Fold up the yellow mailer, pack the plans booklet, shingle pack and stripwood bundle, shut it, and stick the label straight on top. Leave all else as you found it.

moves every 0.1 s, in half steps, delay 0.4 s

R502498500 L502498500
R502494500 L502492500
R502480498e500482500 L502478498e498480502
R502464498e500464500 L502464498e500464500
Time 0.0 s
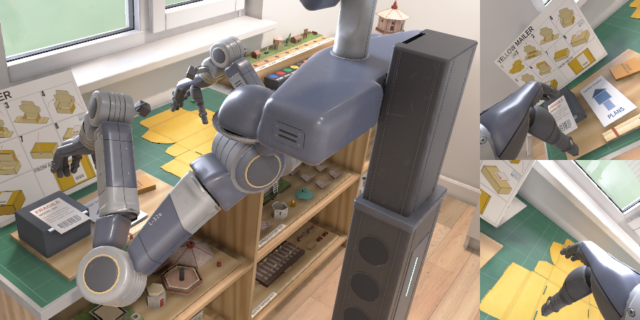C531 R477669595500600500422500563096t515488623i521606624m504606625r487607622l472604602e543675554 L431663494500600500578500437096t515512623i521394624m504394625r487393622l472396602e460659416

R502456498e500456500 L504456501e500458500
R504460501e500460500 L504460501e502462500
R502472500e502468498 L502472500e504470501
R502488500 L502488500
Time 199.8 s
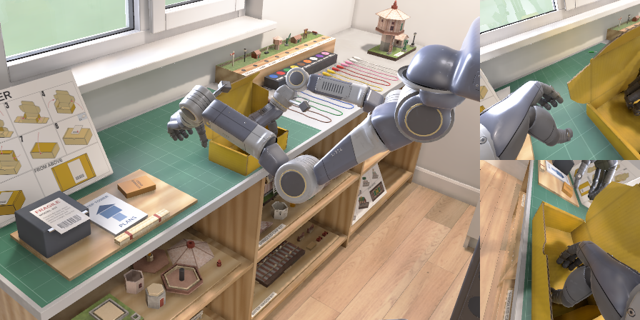C531 R530703611499600501408500461050t516513624i521578625m504579625r488580622l473582609e625660600 L484679581526591533567507426048t515484625i521421626m504421625r487420622l473419610e545657499

Ri500503500 L565502483497504522500
Rm500499500 L570504507503504527500t500501500
L567508532510504529500e555538479
Rt496505499 L553510548514500530500
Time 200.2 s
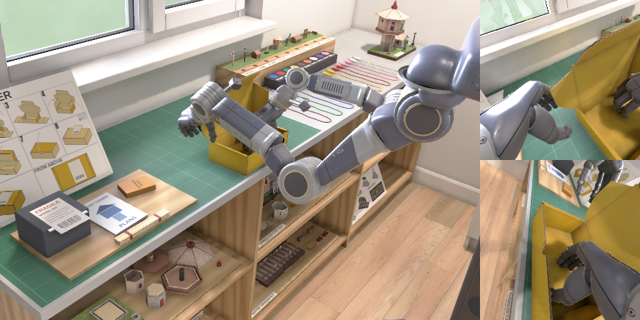C531 R530703611500600501408500461050t516513625i521578625m504580625r488580622l473582609e625660600 L493679582521592531565510425045t515483624i521422625m504423625r487422622l473420610e551663497

L536510554518494530500i502503500
Rt496505499i499504501 L519510557521492529500
L502510551517490526500i502500500
Rt496506500 L487508542511494517500i501498500
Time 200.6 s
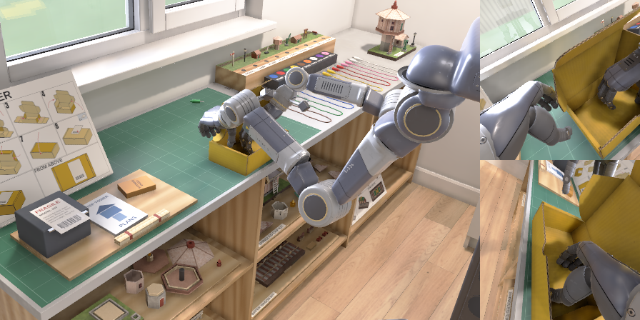C531 R530703611500600501408500461050t516513625i521578625m504579625r488580622l473582609e624660600 L504680585504593536561526425046t515484624i519422625m504423625r487422622l473420610e564672492

L482504529m501498500
L498500502498502498500
Ri500503500 L517498477495504493500i499499500m501496501
Rt496505499 L516498462489508485500
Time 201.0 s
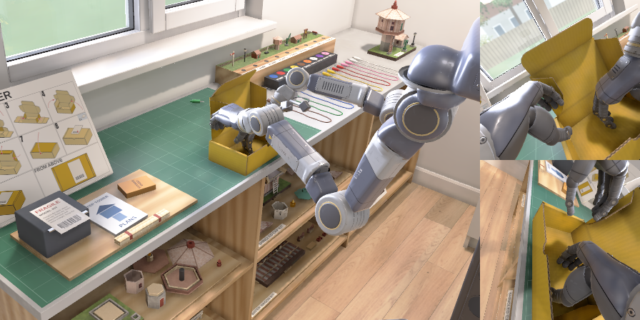C531 R530703611499600500408499461050t516514624i521579626m504579625r488580622l473582609e625660600 L507681596482587547559547434044t515484624i522425625m503425625r487422622l473420610e569674493

L503496456483510476500
Rt495505499 L486494452481510472500
Rt495505500 L479492455481510474500m500501499
Ri501502500m500501500 L483494472487506483500
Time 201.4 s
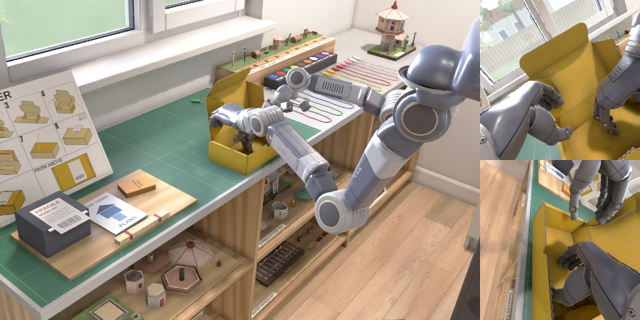C531 R530703611499600500408500461049t516515624i521579626m504579625r488580622l473582609e625660600 L508681594486588546559545433045t515484624i521423625m504423625r487422622l473420610e569674492

hold
hold
Ri500502501
R506524499 L499500496498502500500t500502500i500497500m499498500r500499500l500498500
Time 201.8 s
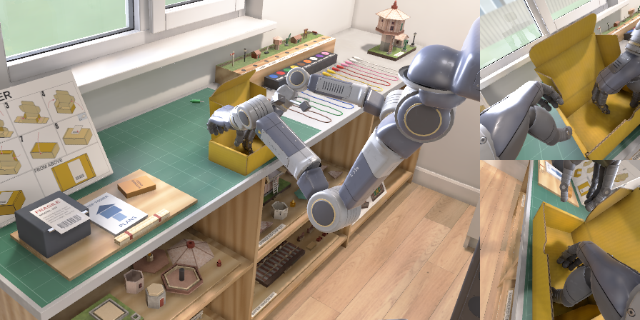C531 R530703611499600500408499461049t515514624i521579625m504578625r488580622l473582609e625660600 L506679584505594535560525424045t515484624i521423625m505422625r487422622l473420610e562671492

R506504499t494505500m500501501 L492496468492506500500
R507474497500502500500 L488492438486508499500t500504500i500495500m500496500r500496500l500496500
R513436488500516500500t500499500 L491490435485514501500t500504500m500496500
R523408480500526500500t504497500i500498500m500499500l500499500 L495486446491520504500t500504500i500497500m500496500r500496500l500497500
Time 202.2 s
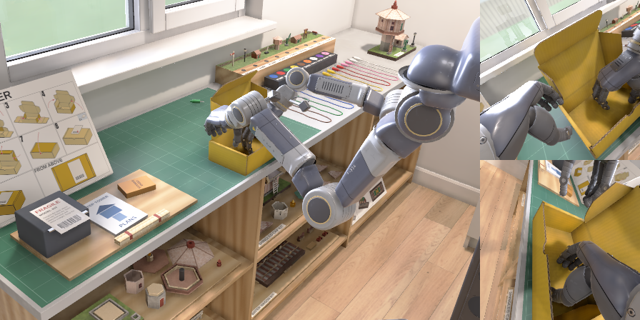C531 R530703611500600501408500462049t515515624i521579625m504579625r488580622l473582609e625660600 L505679583507594533560523423046t515484624i521423625m504423625r487422622l473420610e561671492

R532414482500528502500t505496500 L497488454495522505500t500505500i500496500m500495500r500495500l500497500
R538434494500526502500t503499500i500496499m500497499r500498500l500498500e522510505 L498492461495522505500l500497500
R552458513497518504500t502504499i500499499m500498499 L497494465495522505500t500506500i500494500m500494500r501494500l501498500
R573480530495510505500t501511499i500497499m500497499r500496500l500497500 L495494466495522503500t500503500i500497500m500497500r501497500l500497499
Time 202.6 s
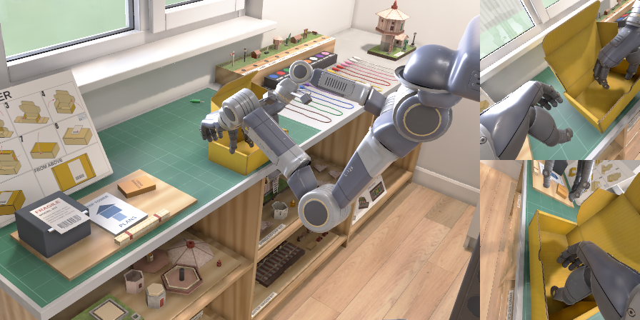C531 R532691610500600500404500471048t512518624i521581626m504580626r488580622l473582609e627662599 L503678570509597524551516416055t515488624i521418625m504418625r487418622l472415610e559670488

R588490539494506507500t500504500i500498500m500499500 L497494465495522503500t500507500i500493500m500494500r500494500l500494498
R592492540494504507500t501512498i500491499m500496499r500496500l500496500 L497494465495522505500t500504500i500497500m500497500r500497500l500496499
R593492542494504507500t500498501i500496501m500496501r500497500 L498494463497522505500t500507500i500493500m500493500r500493500l500493497
R593492544494506507500t500506499i500497500m500498500r500496500l500496500 L498494463497522505500t500503500i500497500m500497500r500497500
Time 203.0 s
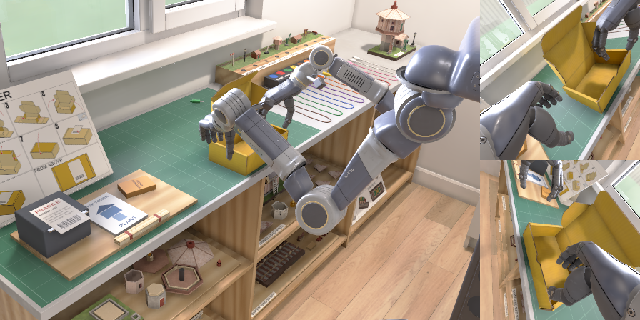C531 R544681612497600499401497486042t515520624i521578625m504577625r488577622l473579609e636666599 L502676562509598519535514408066t515494624i521413625m504412625r488412622l473411609e556669486

R593494544496506507500t499496502i500499501m500499501r500497500 L497494465495522505500t500507500i500493500m500493500r500493499l499493497
R593494544496506507500t500503500i500497500m500499500r500496500l500495500 L497494465495522505500t500504500i500497500m500496500r500497499l499496499
R593494542494506509500t501514496i500490498m500495499 L497494465495522503500t500507500i500493500m500492501r500492500l500494497
R593492542494504509500t500502500i500495500m500495500r500496500l500496500 L498494463495522503500t500504500i500497500m500496500r500496500l500498499
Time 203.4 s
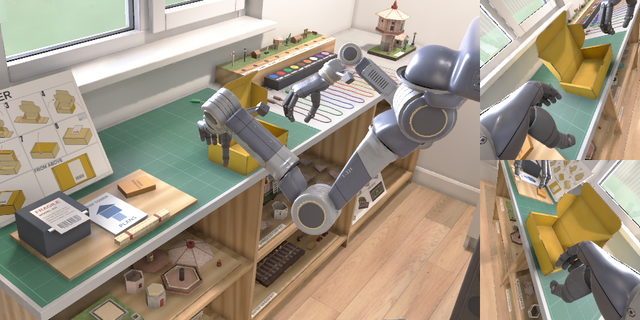C531 R564679621490599495401490491032t515525624i521572625m504573625r488573622l473575609e648672594 L501675554507599514518513403079t515500624i521406625m504406625r488406622l473406607e553667483

R593492542494504507500m500495500 L496494462497520505500t501506499i500493499m500493500r500493500l500495497
R593494542494506507500t499495502i500499501m500496501r500496500l500496500 L497492465497520505500i500496499m500496500e483486482
R593494544494506507500t500498501i500499500m500498500r500497500 L497492465495522505500t500506498i500494498m500493499r500493499l500493496
R593492544494506507500t501509498i500495498m500498499r500496500l500496500 L498494463495522505500t500503499i500498499m500497499r500497500l499495497
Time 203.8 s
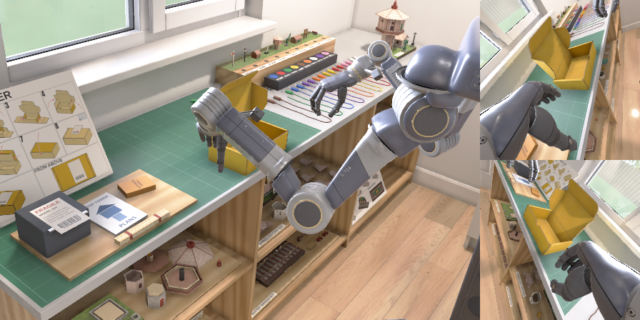C531 R584677631483598492402482495018t516534622i521565624m504570625r488569622l473570609e656675589 L500674545506599509501509400093t515508624i521399625m504399626r488398622l473401605e550665481

R593492542496506507500t500502500i500497500m500496500r500497500 L498494463495522503500t500507497i500494497m500493497r500494497l500494496
R588494539496504507500t501509498i500495499m500497500 L497494465495520503500t500505497l500495497
R552496523497502504500t502519493i499490497m500494498 L498496479498512502500t500505497m500496498
R517498508t500501500i500499500m500499500 Lt500502499r500498499
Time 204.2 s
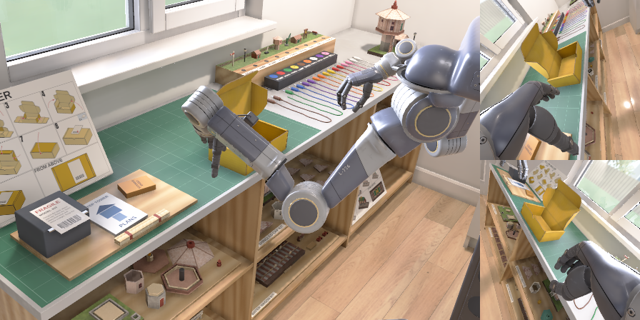C531 R605676641476596489403476501020t515530624i521564625m504566625r488565622l473567609e660675590 L499673537503600506484506401096t515513623i521393624m504392625r487392621l472395602e547662477

Rt500507498i500496499m500497499 L500500498
Rt498488504i501506502m500501501
Rm500501501
hold
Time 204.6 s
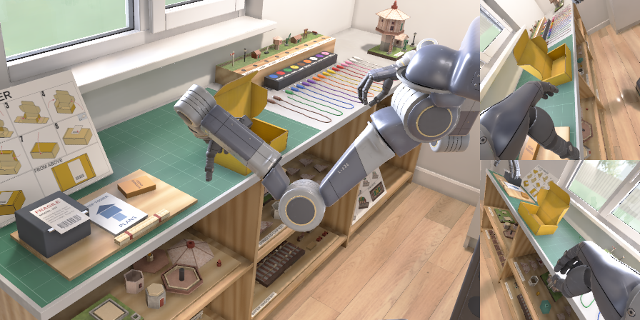C531 R617675646472595488404472503000t517544620i520556623m504561624r488563622l473565609e663674592 L498672533502600503475504403096t515518620i521389621m504388622r487388618l472391599e545660476

R500498498t500496501 L503498496
R501498496 L503496496
hold
L502498498
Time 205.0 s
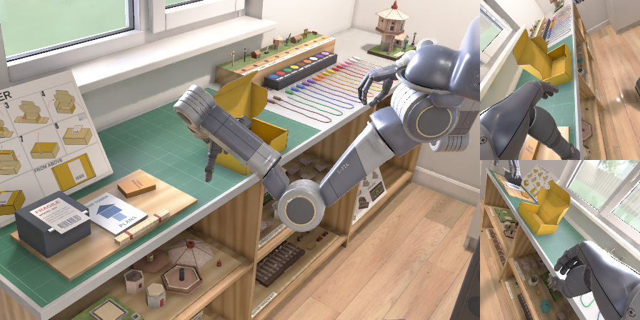C531 R616675646473595488404473503014t515533624i521561625m504562625r488563622l473565609e663674592 L498672533503600503475504403096t515518620i521389621m504388622r487387618l472391599e545660476

hold
hold
B502503500
B507510500
B515521500
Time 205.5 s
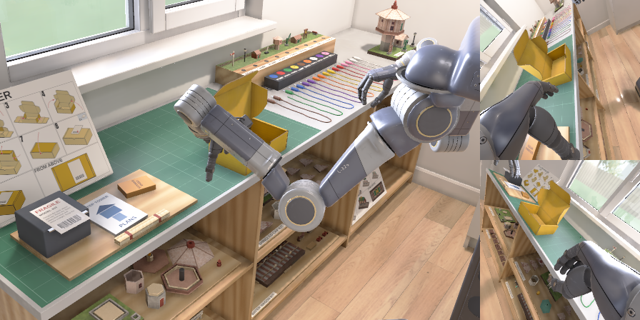C531 R616675646473595488404473503015t515532624i521562625m504562625r488563622l473565609e663674592 L499672532503600503475504403096t515518620i521389621m504388622r487387618l472391599e545660476

B522532499
B528541499
B532546499
B534549499
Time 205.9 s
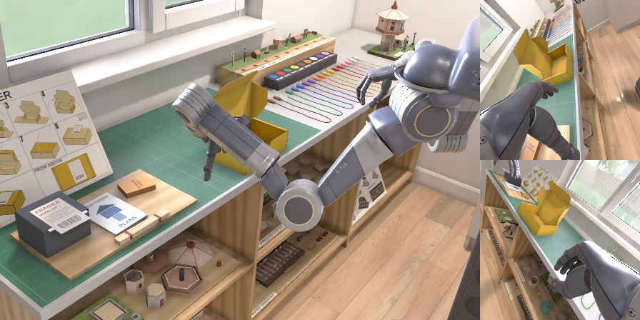C531 R612675645472595487404472504015t515532624i521562625m504562625r488563622l473565609e658674590 L495671531502600503475503403096t515518620i521389621m504388622r487387618l472391599e539660474

B534549499
B532546499
B529541499
B524534499
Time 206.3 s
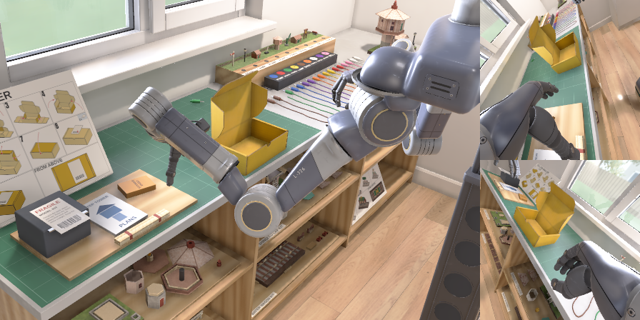C531 R588675637473595488404473504015t515532624i521562625m504562625r488563622l473565609e635674583 L470672524503600503475504403096t515518620i521389621m504388622r487387618l472391599e516660467

B517525500
B510514500
hold
hold
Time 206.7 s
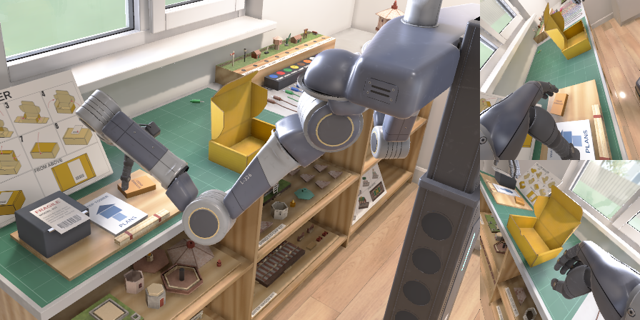C531 R566675631473596488404473504015t515532624i521562625m504562625r488563622l473565609e613674577 L448672518503600503474504403096t515518620i521389621m504388622r487387618l472391599e494660461

hold
hold
R496498497500500500500
hold
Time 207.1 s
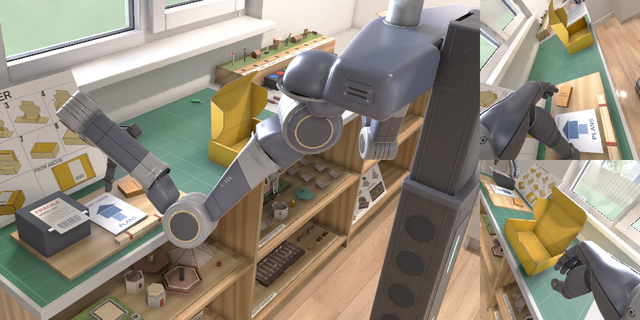C531 R563675630473595488404473504015t515532624i521562625m504562625r488563622l473565609e609674575 L445671517503600503474504403096t515518620i521389621m504388622r487387618l472391599e490660460

hold
hold
hold
hold
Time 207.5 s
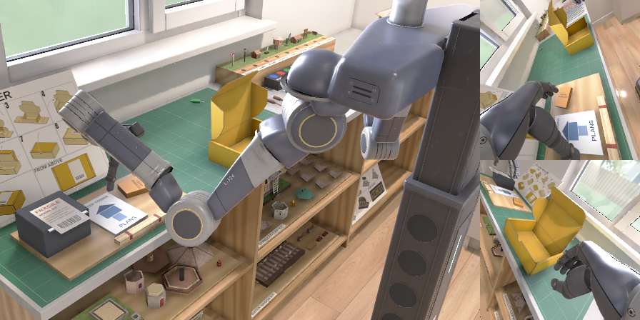C531 R563675630473595488404473504015t515532624i521562625m504562625r488563622l473565609e609674576 L444672517503600503474504403096t515518620i521389621m504388622r487387618l472391599e490660460

L494508501500512500500
L489518504498526500500
L487520505498530500500
L487518505500530500500
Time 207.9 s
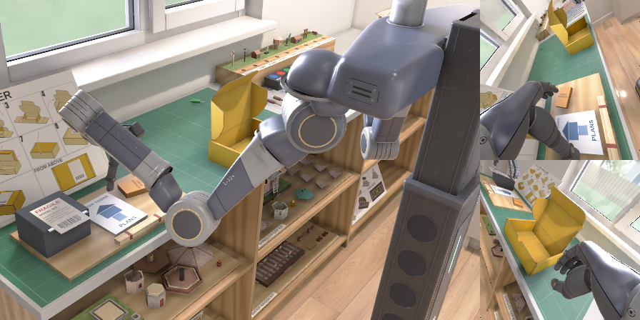C531 R563675630472595488404473504015t515532624i521562625m504562625r488563622l473565609e609674575 L444672517503600503473504404096t515518620i521389621m504388622r487387618l472391599e490660460

L487520505500528500500
L487520505498528500500
L487518505498530500500
L489518506498528500500
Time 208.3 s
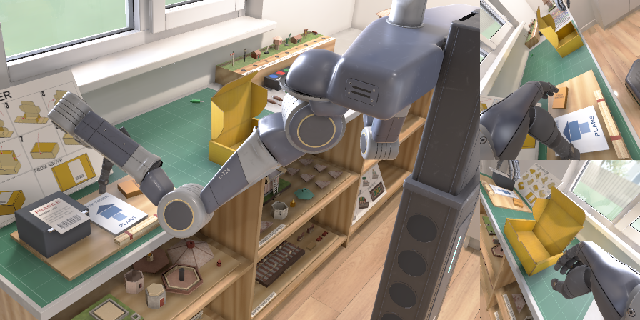C531 R563675630472595488404473504015t515532624i521562625m504562625r488563622l473565609e609674575 L441676518504600502454503411096t515518620i521389621m504388622r487387618l472391599e485655462

L493510503500516502500
hold
L503498496
hold
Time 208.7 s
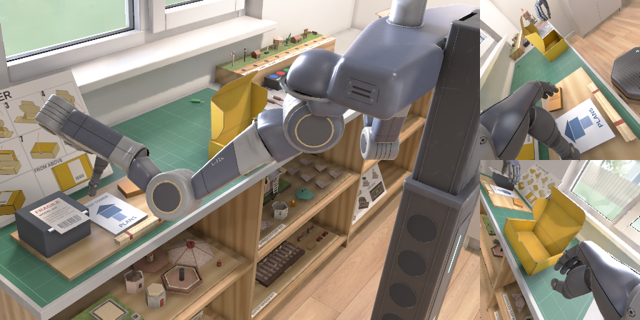C531 R563675630472595488404473504015t515532624i521562625m504562625r488563622l473565609e609674575 L438680520505600499436502423096t515518620i521389621m504388622r487387618l472391599e480649466

L503504496
L504534493
L505564487
L504574489
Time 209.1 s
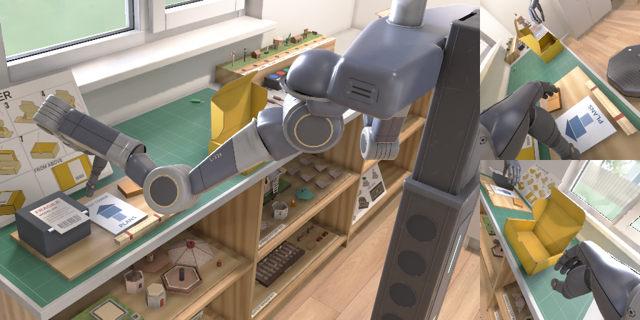C531 R563675630472595488404473504015t515532624i521562625m504562625r488563622l473565609e609674575 L438681520503600499435502424096t515518620i521389621m504388622r487387618l472391599e480648466

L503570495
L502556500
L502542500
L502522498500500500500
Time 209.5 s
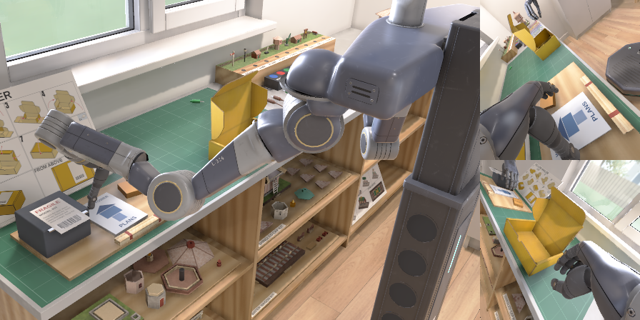C531 R563675630472595488404473504015t515532624i521562625m504562625r488563622l473565609e609674575 L439695517504600499435502424096t515518620i521389621m504388622r487387618l472391599e483652466

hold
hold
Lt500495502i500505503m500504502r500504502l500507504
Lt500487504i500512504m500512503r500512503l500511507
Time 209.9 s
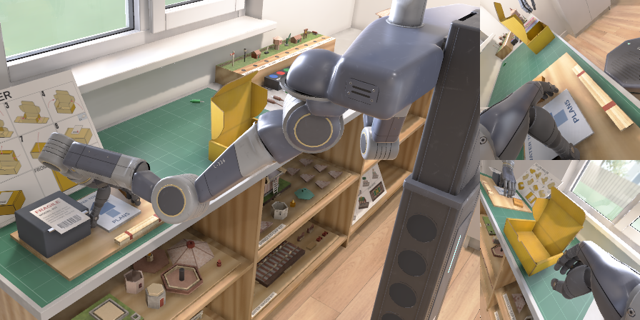C531 R563675630472595488404473504015t515532624i521562625m504562625r488563622l473565609e609674575 L439702518504600499435502424096t515519620i521389621m504388622r487387618l472391599e484653467

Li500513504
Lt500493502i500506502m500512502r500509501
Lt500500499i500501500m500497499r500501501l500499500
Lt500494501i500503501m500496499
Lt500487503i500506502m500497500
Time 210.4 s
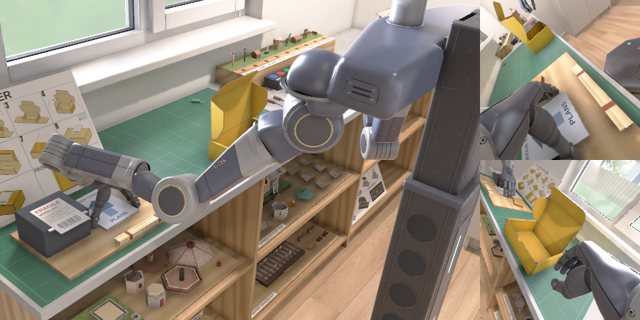C531 R563675630472595488404473504015t515532624i521562625m504562625r488563622l473565609e609674575 L439702518504600500435502424096t515514622i521397625m504393624r487397621l472400604e484653467

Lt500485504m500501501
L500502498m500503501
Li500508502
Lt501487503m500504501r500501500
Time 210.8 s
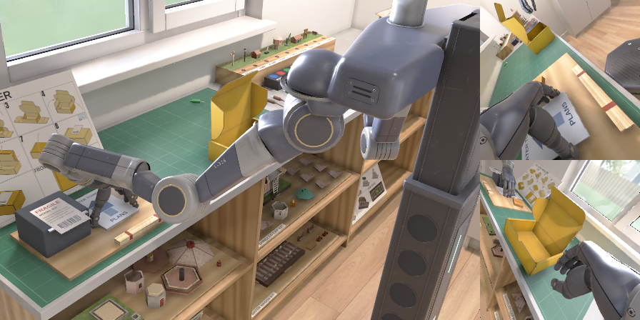C531 R563675630472595488404473504015t515532624i521562625m504562625r488563622l473565609e609674575 L439702518504600500435503424096t515515621i521397625m504392623r487398622l472401605e484653467

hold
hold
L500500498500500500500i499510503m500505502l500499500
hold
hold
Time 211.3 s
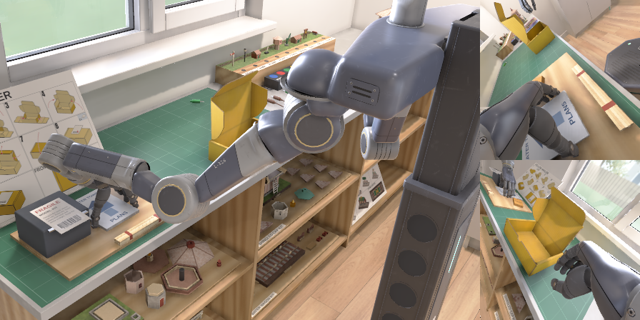C531 R563675630472595488404473504015t515532624i521562625m504562625r488563622l473565609e609674575 L439702518504600500435502424096t515513622i521396625m504391624r487398622l472400605e484653467

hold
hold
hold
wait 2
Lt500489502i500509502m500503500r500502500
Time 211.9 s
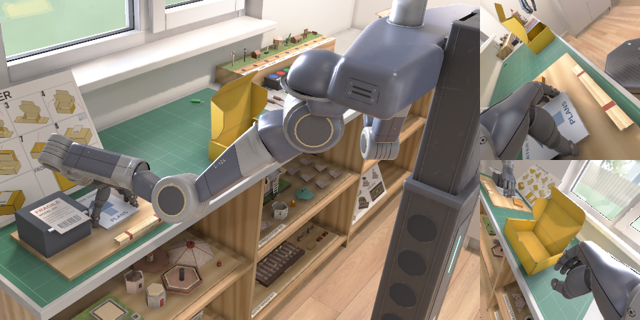C531 R563675630472595488404473504015t515532624i521562625m504562625r488563622l473565609e609674575 L439702518504600500435503424096t515512622i521396625m504393625r487398622l472400604e484653467

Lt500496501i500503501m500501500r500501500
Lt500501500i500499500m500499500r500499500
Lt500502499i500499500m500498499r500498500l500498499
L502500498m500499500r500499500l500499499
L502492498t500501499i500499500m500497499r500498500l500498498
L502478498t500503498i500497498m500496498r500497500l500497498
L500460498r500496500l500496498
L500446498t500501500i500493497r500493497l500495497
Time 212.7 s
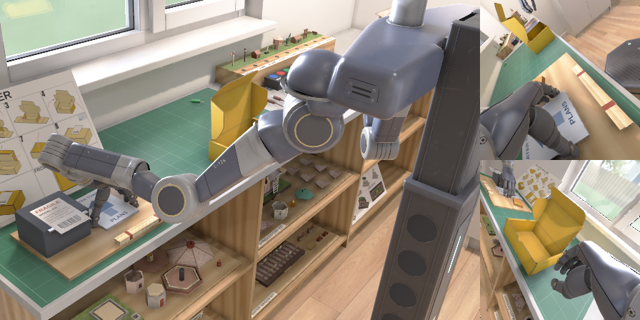C531 R563675630472595488404473504015t515532624i521562625m504562625r488563622l473565609e609674575 L439702518504600500435503424096t515515621i521394624m504391624r487396622l472399604e484653466

L502460500t500500501i500494497l500496497
Lt500500501i500494497l500496497
L502498498t500501500r500498499
Lt500501499
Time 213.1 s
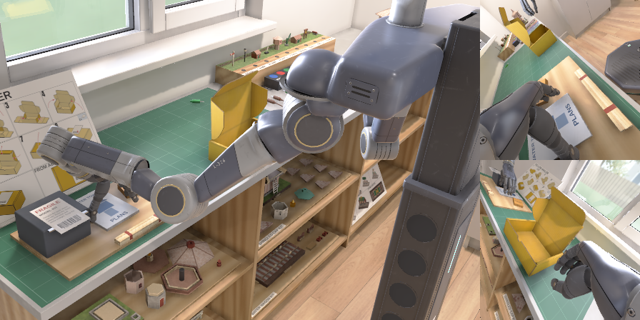C531 R563675630472595488404473504015t515532624i521562625m504562625r488563622l473565609e609674575 L438694518504600500435502424096t515517620i521394624m504388622r487392621l472395601e483652466

L500498500
L481500514500502500500
L456502534l500499500
L461516531
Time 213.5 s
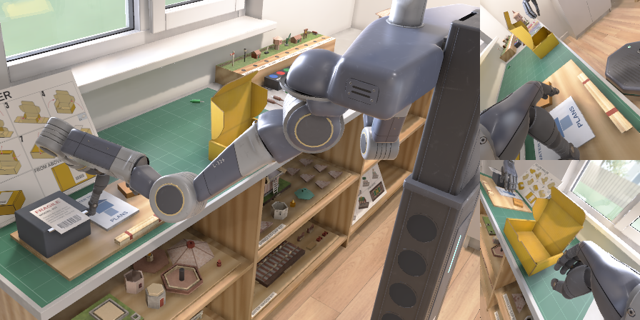C531 R563675630472595488404473504015t515532624i521562625m504562625r488563622l473565609e609674575 L439692518504600500435502424096t515517620i521392623m504388622r487388619l472391599e483652466

L482534517
L495542503500502502500
L500538498
L500524498
